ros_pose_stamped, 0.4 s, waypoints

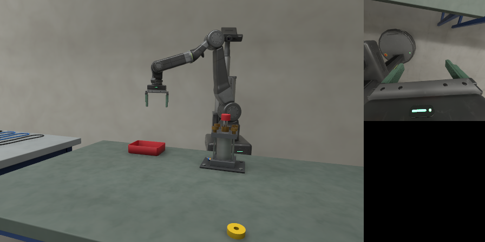R 100 -448 203, 0 0 -100, 0 -100 0, 110. Base. Camera 1449 -231 300, -99 -4 -14, -5 100 3
pose: {position: {x: 0.1000, y: -0.4477, z: 0.2033}, orientation: {x: -1.000, y: 0.000, z: -0.001, w: 0.001}}
gripper: {position: 0.1100}
base: {forward: 0.0000, left: 0.0000, turn_left: 0.000}

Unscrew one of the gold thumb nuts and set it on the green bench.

pose: {position: {x: 0.1032, y: -0.4465, z: 0.2041}, orientation: {x: -1.000, y: 0.000, z: 0.000, w: 0.001}}
base: {forward: 0.0819, left: 0.0265, turn_left: -0.112}
